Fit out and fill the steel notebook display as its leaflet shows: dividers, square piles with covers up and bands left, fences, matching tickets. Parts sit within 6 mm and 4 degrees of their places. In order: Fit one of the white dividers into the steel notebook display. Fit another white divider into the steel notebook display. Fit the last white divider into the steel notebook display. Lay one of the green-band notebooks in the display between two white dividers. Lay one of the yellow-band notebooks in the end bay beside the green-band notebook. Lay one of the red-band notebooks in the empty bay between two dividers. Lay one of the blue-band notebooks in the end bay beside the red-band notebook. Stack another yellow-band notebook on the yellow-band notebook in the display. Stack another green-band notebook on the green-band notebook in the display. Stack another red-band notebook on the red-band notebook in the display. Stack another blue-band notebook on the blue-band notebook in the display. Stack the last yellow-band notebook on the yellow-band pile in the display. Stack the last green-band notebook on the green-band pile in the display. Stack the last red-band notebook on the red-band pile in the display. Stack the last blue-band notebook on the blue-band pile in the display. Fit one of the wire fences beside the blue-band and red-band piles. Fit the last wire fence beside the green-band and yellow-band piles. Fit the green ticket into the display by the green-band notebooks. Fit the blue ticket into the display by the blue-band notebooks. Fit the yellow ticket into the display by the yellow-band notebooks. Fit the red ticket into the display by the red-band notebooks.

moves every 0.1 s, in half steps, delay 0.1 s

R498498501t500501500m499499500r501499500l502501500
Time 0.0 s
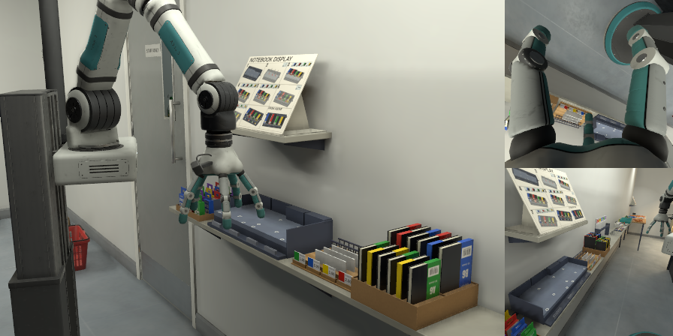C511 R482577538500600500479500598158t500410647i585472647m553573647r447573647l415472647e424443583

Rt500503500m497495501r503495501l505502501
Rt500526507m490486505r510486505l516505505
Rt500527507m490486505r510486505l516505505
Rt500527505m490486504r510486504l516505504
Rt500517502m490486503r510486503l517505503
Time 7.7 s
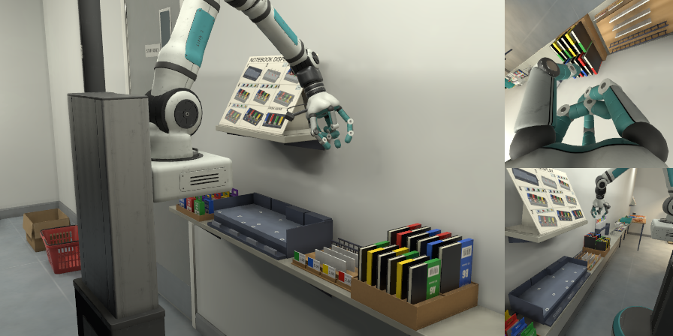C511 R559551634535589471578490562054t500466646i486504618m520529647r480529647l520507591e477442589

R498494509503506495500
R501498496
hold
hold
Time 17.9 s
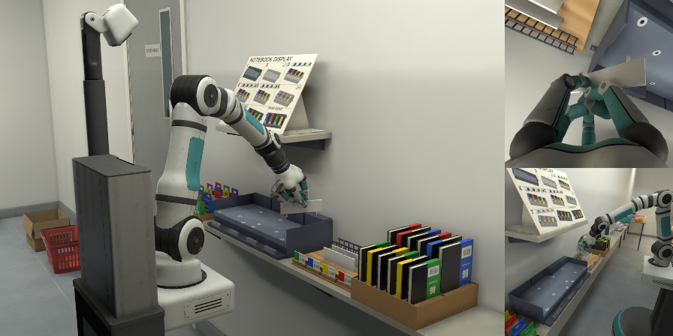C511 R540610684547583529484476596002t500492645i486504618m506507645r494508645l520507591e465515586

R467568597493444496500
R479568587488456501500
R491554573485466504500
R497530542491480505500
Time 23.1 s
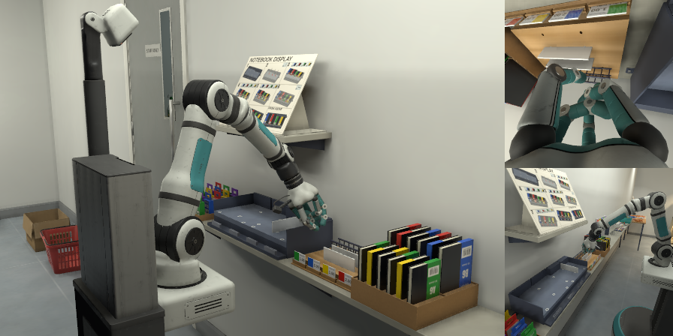C511 R553624660547588493548481586020t500480644i486504618m510513647r490514647l520507591e471517591

R565528421496568499500
R552524433495556497500
R528512461497532497500
R509502487
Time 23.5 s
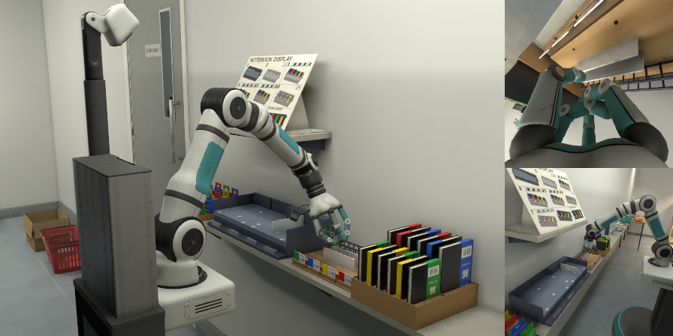C511 R565630645540587472580483558020t500479645i486504618m510513647r490514647l520507591e482523597

hold
hold
R499500498
hold
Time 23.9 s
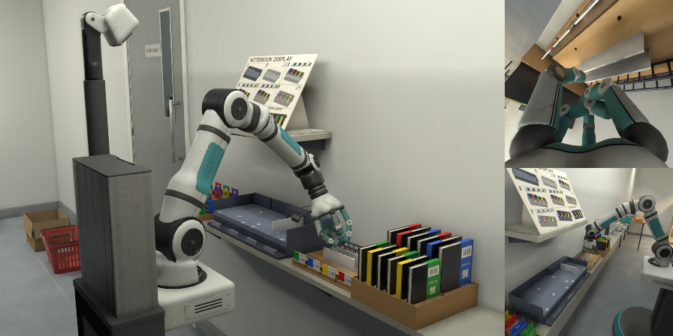C511 R566630643539587470582482554020t500479645i486504618m510513647r490514647l520507591e483523597

hold
R499500498
hold
hold
hold
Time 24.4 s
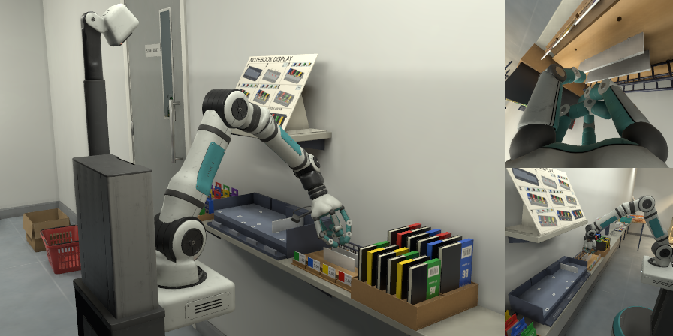C511 R566631643539587469582482555020t500479645i486504618m510513647r490514647l520507591e483524597

R499516496t500501499
R499532496
R499532498t500501499
R499524498t500501499
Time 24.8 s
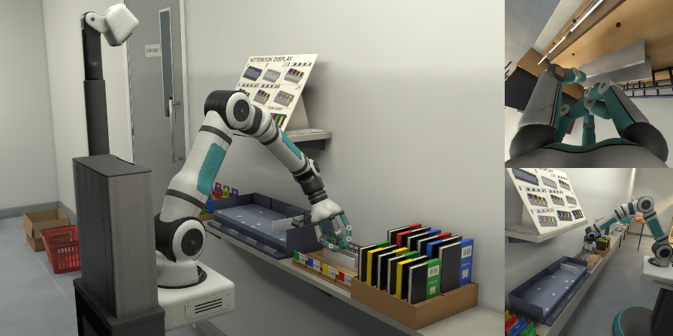C511 R566635643539587469582482554020t500480644i486504618m510513647r490514647l520507591e484525599

R499522496
R499520496
R499518496
R499518498
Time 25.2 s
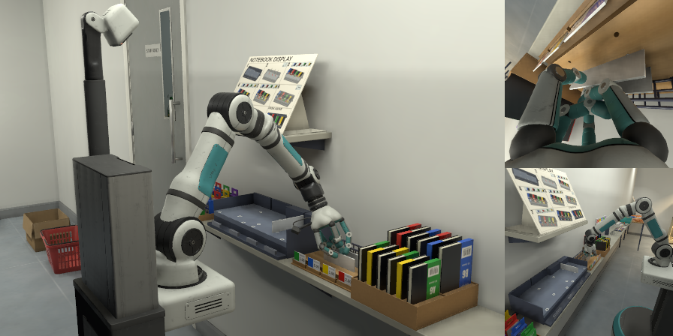C511 R566640643539587469582482555019t500480643i486504618m510513647r490514647l520507591e486526600

R499512498
R499502498
hold
hold
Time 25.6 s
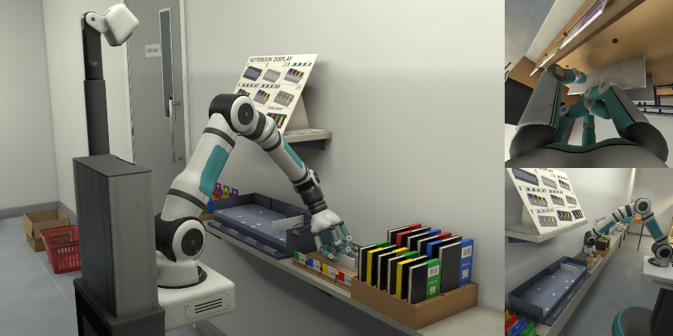C511 R566643643539587469582482555019t500480643i486504618m510513647r490514647l520507591e487527601

hold
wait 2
R499496498
hold
hold
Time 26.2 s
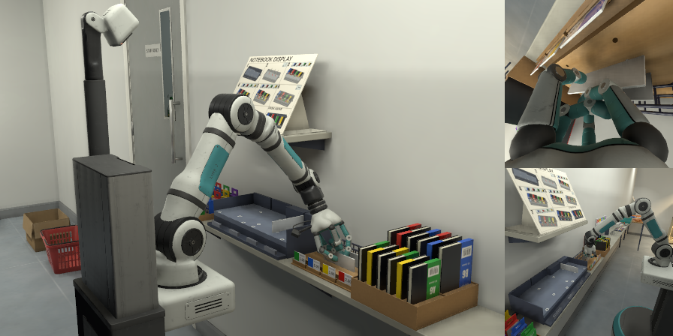C511 R566642643539587469582482555019t500480643i486504618m510513647r490514647l520507591e487527601

hold
Rt500503503m496495498r503496499
hold
Rt500503502m496495498r503495498
Rt500505500m496495497r504495497
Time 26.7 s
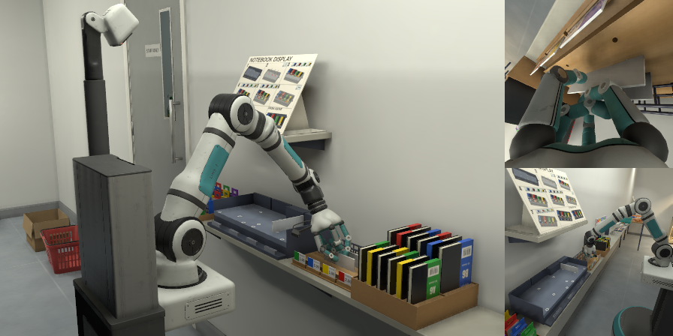C511 R566642643539587470582482555016t500482645i486504618m508511646r491512646l520507591e487527601

Rt500507499m496495497r504495497
Rt500508498m496495497
Rt500509497m496495497r504496498
Rt500511495m495495497r505496498
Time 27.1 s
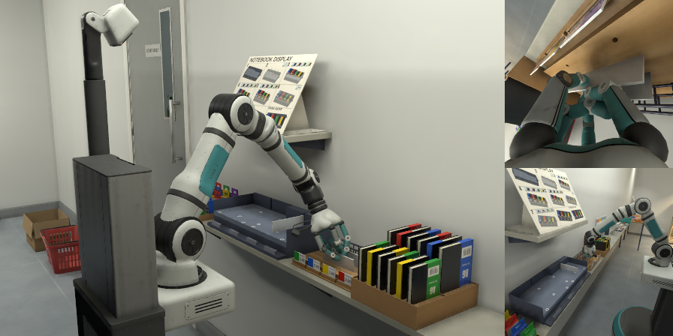C511 R566642643539587470582482555004t500489645i486504618m506506644r493507645l520507591e487527601

Rt500511494r505496497
Rm494495495r505495496
Rm494494495
Rr506494496
R499494498r506495495
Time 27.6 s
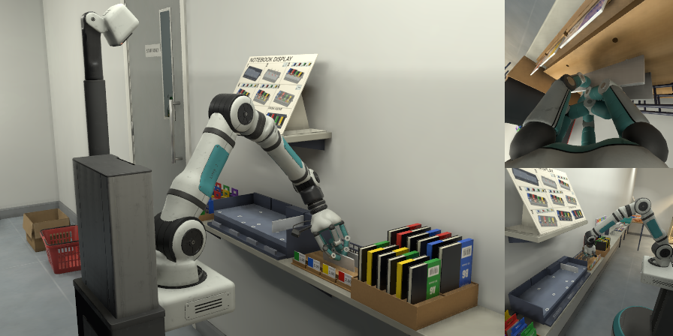C511 R566642643539587469582482555002t500491645i486504618m506507645r493507645l520507591e487527601

R499474498
R499454498
R499444496
R498442499501496502500
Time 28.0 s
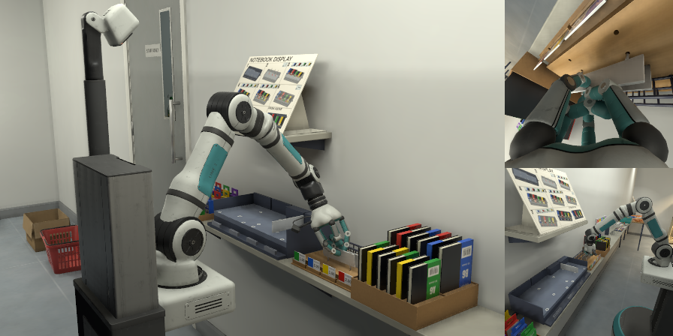C511 R566637643539587470582482555002t500491645i486504618m506507645r493507645l520507591e485525600

R492436508502484501500
R484430523506470498500
R466430549512456497500
R450436572515446496500
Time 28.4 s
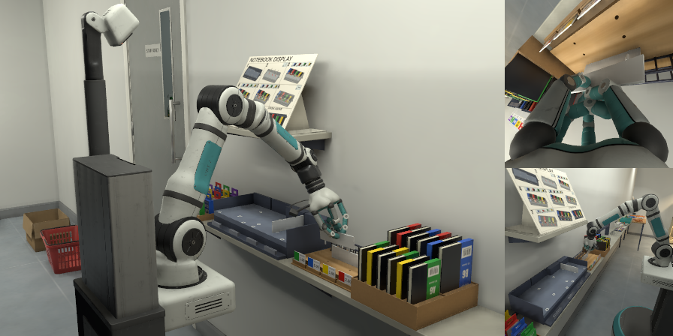C511 R564623646542587477574481564002t500492645i486504618m506507645r493508645l520507591e478520593

R438448588515442494500
R433460596514442492500
R433474600510442491500
R433484600506442492500
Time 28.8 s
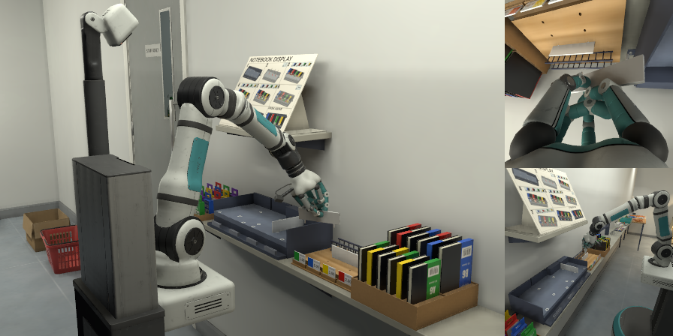C511 R552612666551586506541470586002t500492645i486504618m506507645r493508645l520507591e468515586

R433492602504444491500
R434498604503446489500
R437504607501446489500
R439508607499448490500
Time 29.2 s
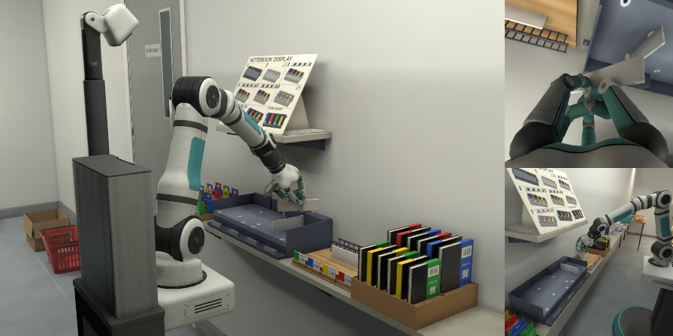C511 R537610690549582530499467594002t500492645i486504618m506507645r493508645l520507591e465515589

R442520606495452489500
R444532605491454490500
R450548603486456494500
R457556599482462497500
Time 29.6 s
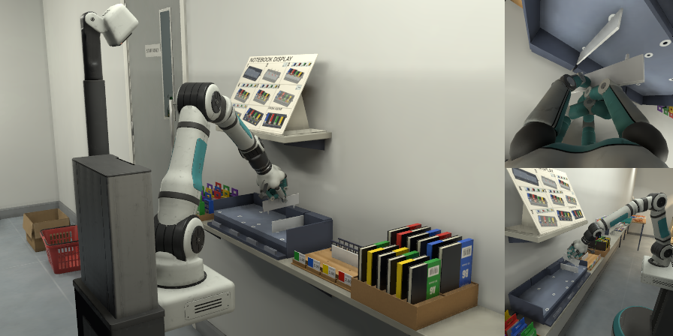C511 R524614714542580543462473588002t500491645i486504618m506507645r493508645l520507591e466520601

R469554590480468502500
R479544574481474505500
R491524540489484505500
R496506509
